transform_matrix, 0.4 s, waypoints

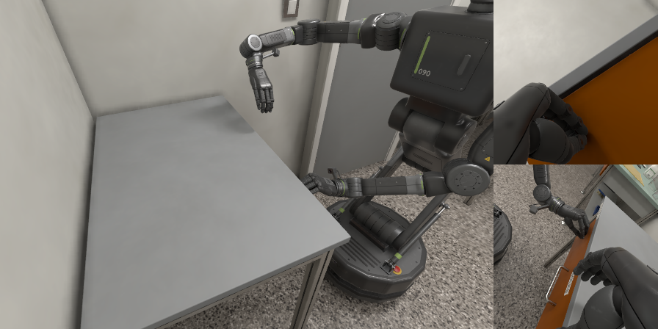R 415 -427 276, 0 0 -100, 18 98 0, 75, tips 15 2 125, 21 92 125, 4 92 126, -13 93 122, -27 94 107. L 511 -106 100, 84 -31 -44, -41 16 -90, 0, tips 14 -40 124, 21 -49 125, 4 -47 123, -12 -47 120, -27 -53 109. Base. Camera 974 324 707, -42 -66 -62, -84 54 0
right matrix: -0.984 0.180 0.002 0.415 0.180 0.984 -0.002 -0.427 -0.002 -0.002 -1.000 0.276; gripper: 0.075; thumb: 0.015 0.002 0.125; index: 0.021 0.092 0.125; middle: 0.004 0.092 0.126; ring: -0.013 0.093 0.122; little: -0.027 0.094 0.107
left matrix: -0.348 -0.411 0.842 0.511 -0.937 0.156 -0.311 -0.106 -0.003 -0.898 -0.440 0.100; gripper: 0.000; thumb: 0.014 -0.040 0.124; index: 0.021 -0.049 0.125; middle: 0.004 -0.047 0.123; ring: -0.012 -0.047 0.120; little: -0.027 -0.053 0.109
base: 0.000 0.000 0.000

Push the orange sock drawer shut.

right matrix: -0.984 0.180 0.001 0.417 0.180 0.984 -0.002 -0.428 -0.001 -0.002 -1.000 0.276; thumb: 0.015 0.001 0.124
left matrix: -0.347 -0.411 0.843 0.501 -0.938 0.155 -0.311 -0.103 -0.003 -0.898 -0.439 0.103; gripper: 0.012; thumb: 0.014 -0.028 0.124; index: 0.022 -0.063 0.127; middle: 0.003 -0.063 0.126; ring: -0.013 -0.062 0.122; little: -0.028 -0.065 0.110
